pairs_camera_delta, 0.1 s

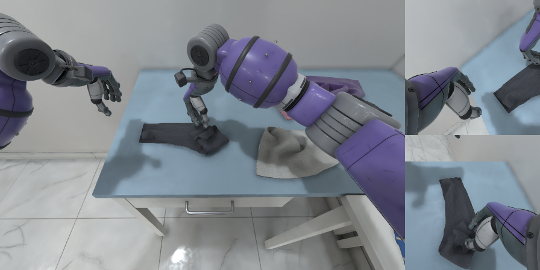R -3 -37 517, 28 83 48, -54 -28 79, 25, tips 15 27 124, 21 67 126, 4 67 125, -13 67 122. L -245 -83 462, 0 62 78, -9 78 -62, 40, tips 15 -19 124, 21 -74 126, 4 -75 125, -13 -75 121. Base. Head 0 52. Camera 1263, 0 -62 -78

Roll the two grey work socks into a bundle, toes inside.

R: position x=+5 y=-10 z=-19 rotation rx=+4.0 ry=-2.7 rz=+1.5 thumb thumb_x=+0 thumb_y=+0 thumb_z=+0 index index_x=+0 index_y=+0 index_z=+0 middle middle_x=+0 middle_y=+1 middle_z=+0 ring ring_x=+0 ring_y=+0 ring_z=+0 | L: position x=+0 y=+0 z=+0 grip=-1 thumb thumb_x=+0 thumb_y=+0 thumb_z=+0 index index_x=-1 index_y=+0 index_z=+0 middle middle_x=+0 middle_y=+0 middle_z=+0 | head pan=+0.0 tilt=-0.1
